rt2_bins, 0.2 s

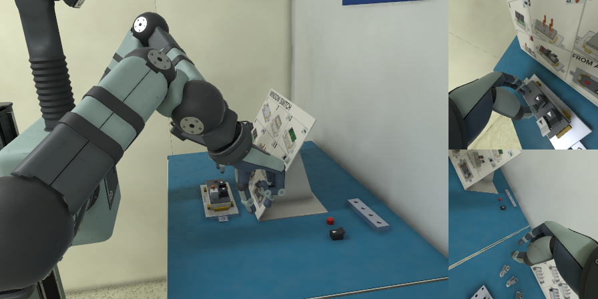R 399 -263 232, 1 0 -100, 94 33 1, 8, tips 12 25 105, 13 54 105, 5 36 62, -8 34 55. L 398 188 110, 0 -12 -99, -4 -99 12, 33, tips 13 -16 104, 20 -62 105, 5 -62 106, -9 -33 56. Base. Camera 279 -763 517, 13 93 -35, 99 -16 -6

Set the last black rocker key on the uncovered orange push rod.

0 128 128 128 128 128 128 230 128 128 128 128 128 128 128 128 128 128 128 128 128 130 131 120 135 110 148 128 128 128 128 128 128 128 128 128 128 128 128 128 128 128
